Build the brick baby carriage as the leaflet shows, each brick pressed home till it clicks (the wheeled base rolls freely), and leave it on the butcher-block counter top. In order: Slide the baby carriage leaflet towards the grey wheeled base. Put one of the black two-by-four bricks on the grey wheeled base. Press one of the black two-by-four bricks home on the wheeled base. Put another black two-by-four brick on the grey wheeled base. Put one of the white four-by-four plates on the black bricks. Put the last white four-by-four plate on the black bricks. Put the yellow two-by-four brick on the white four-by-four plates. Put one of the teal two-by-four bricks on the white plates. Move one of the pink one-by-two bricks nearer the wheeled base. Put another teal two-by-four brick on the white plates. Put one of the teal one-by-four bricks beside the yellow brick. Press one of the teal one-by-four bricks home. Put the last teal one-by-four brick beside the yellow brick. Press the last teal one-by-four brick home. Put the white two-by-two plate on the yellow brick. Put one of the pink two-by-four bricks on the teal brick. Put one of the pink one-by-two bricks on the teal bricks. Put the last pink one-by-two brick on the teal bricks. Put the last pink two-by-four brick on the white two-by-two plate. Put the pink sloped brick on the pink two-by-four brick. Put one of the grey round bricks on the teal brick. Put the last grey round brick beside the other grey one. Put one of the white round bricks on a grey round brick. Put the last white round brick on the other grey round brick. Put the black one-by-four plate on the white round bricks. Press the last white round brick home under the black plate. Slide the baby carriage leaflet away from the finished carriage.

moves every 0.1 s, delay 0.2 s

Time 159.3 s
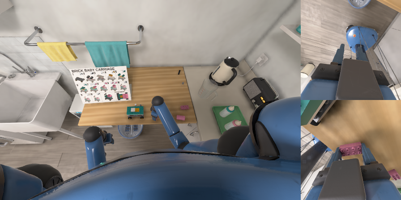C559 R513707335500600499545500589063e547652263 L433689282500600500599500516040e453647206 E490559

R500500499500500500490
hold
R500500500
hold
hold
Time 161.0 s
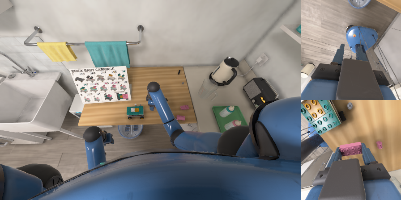C559 R503687349500600500521500598062e538648280 L433689282500600500599500516040e453647206 E490559

R442495487500492501500
R446497485500493501500
R452499484500494501500
R463500486500495501500
R475501490500497501500
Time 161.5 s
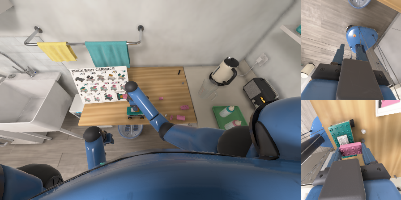C559 R472683345501600500503500600062e523642287 L433689282500600500599500516040e453647206 E490559

R487500495
hold
hold
hold
hold
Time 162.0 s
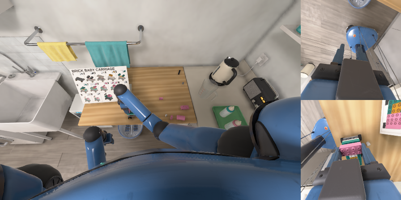C559 R459683341500600500498500600062e517639287 L433689282500600500599500516040e453647206 E490559

R500500500
hold
hold
hold
R501505500500499500500
R502509500
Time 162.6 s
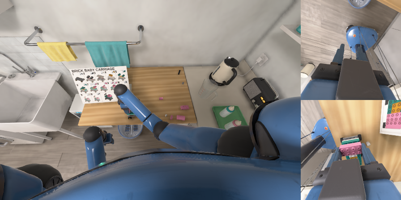C559 R460683341500600500498500600062e517639287 L433689282500600500599500516040e453647206 E490559

R501507500
R501503500
R501502500
R500502500
R500502500
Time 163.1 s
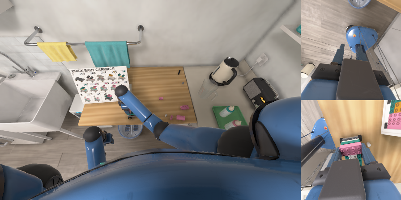C559 R460686341500600500498500600062e517640286 L433689282500600500599500516040e453647206 E490559

R500503500
R501507500
R501511500
R501515500
R501518500
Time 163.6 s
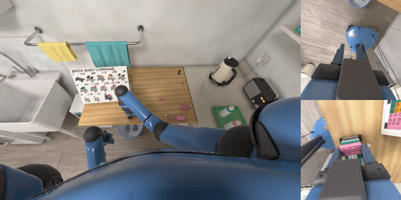C559 R460687342500600500498500600062e517640287 L433689282500600500599500516040e453647207 E490559

R501515500
R502515500
hold
hold
hold
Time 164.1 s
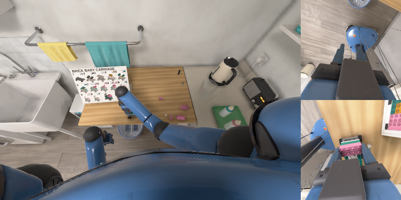C559 R459688342499600501498499600063e517640288 L433689282500600500599500516040e453647207 E490559

hold
R503507500
R503502500499500499514
R501500500499500499513
hold
hold
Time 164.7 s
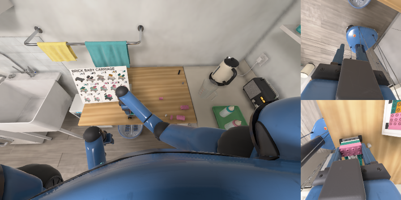C559 R460688341499600500498500600062e517640286 L433689282500600500599500516040e453647206 E490559

hold
hold
R500498500
R500490500
R501482501500500500460
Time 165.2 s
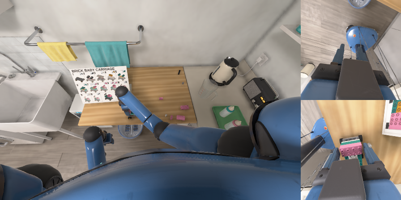C559 R460688341500600500498500600075e517640287 L433689282500600500599500516040e453647206 E490559

R505481503500500500460
R511485506500500500472
R523493512500500501500
R535501519
R544506525500499501500
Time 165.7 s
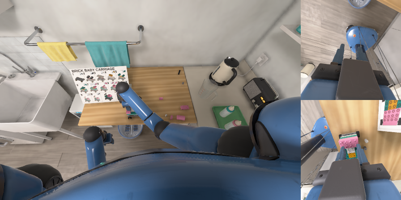C559 R464680343499600500498500600035e518640288 L433689282500600500599500516040e453647206 E490559

R549508528500499502500
R551510528
R550510528500500501500
R550512527500499501500
R549514527501499502500
